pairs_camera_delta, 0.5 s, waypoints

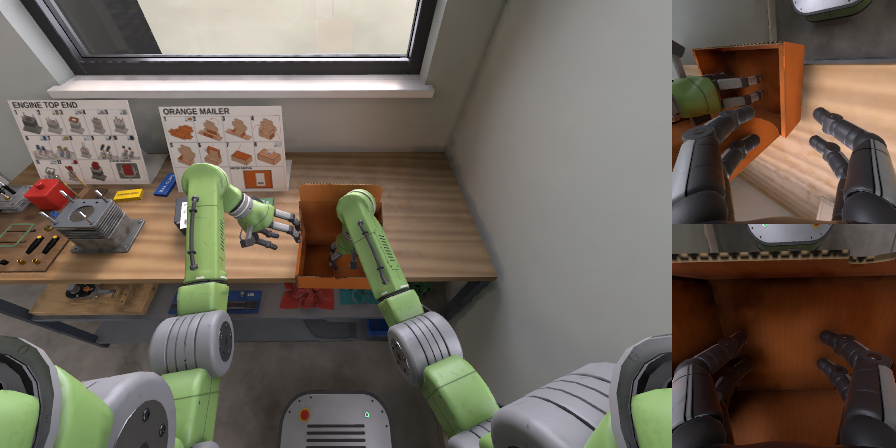R 47 117 795, 0 61 79, -100 -1 1, 80, tips 19 -48 147, 18 48 146, -18 48 146, -18 -48 147. L -140 36 715, 50 48 72, -86 26 43, 65, tips 19 40 147, 18 -41 147, -18 -37 146, -18 40 146. Base. Head 0 52. Camera 1565, 0 -62 -79

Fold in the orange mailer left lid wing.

R: position x=+3 y=+8 z=+8 rotation rx=-0.3 ry=-0.2 rz=+0.3 thumb thumb_x=-1 thumb_y=+0 thumb_z=+0 index index_x=+0 index_y=+0 index_z=+0 middle middle_x=+0 middle_y=-1 middle_z=+1 ring ring_x=+0 ring_y=+0 ring_z=+1 | L: position x=+43 y=-35 z=+24 rotation rx=+10.4 ry=+0.2 rz=+0.1 grip=-1 thumb thumb_x=+0 thumb_y=+0 thumb_z=+0 index index_x=+0 index_y=+1 index_z=-1 middle middle_x=+0 middle_y=-6 middle_z=+1 ring ring_x=+0 ring_y=+0 ring_z=+0 | base forward=+0 left=+0 turn_left=-0.1
